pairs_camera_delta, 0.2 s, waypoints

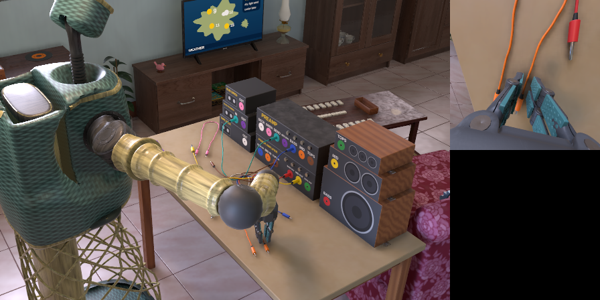R 138 307 2045, -2 86 51, 97 -10 20, 18. Base. Camera 1350, 1 -86 -52

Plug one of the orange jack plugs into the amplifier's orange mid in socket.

position x=+1 y=+8 z=+5 rotation rx=+0.1 ry=-0.1 rz=-0.3 | base forward=+0 left=+0 turn_left=+0.0
